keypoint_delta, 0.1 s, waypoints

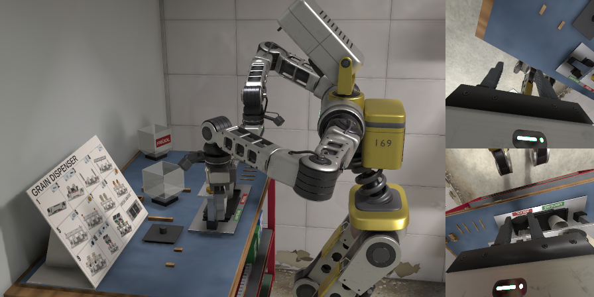R 88 679 1721, 4 100 -1, -20 0 -98, 32. L -28 651 1317, -1 100 0, -9 0 100, 66. Base. Camera 1628, -1 35 94, 100 3 0

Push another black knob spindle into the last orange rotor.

R495500501498500490502500509 L499500501503499501502500500 B500500500
